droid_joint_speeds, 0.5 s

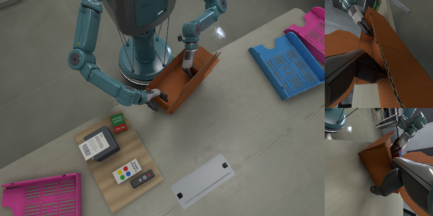R joints 58 46 -41 83 95 -68 -99, 598 -241 778, 49 13 -86, -26 96 0, 34, tips 15 23 124, 21 72 126, 3 71 126. L joints 56 18 -63 110 15 -74 4, 537 3 768, 42 20 -88, -52 85 -6, 0, tips 12 -39 124, 19 -50 125, 3 -53 125. Torso joints 183. Base. Camera 902 -425 1744, -28 18 -94, 55 84 0

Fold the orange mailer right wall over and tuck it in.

[-0.01, -0.02, 0.00, -0.04, 0.01, 0.00, -0.06, 0.66, 0.000, 0.000, 0.000, 0.002, 0.000, 0.000, 0.002, 0.000, -0.001, 0.00, 0.00, 0.00, 0.00, 0.00, 0.00, 0.00, 1.00, 0.000, 0.000, 0.000, 0.000, 0.000, 0.000, 0.000, 0.000, 0.000, 0.000, 0.000, 0.000, 0.000]
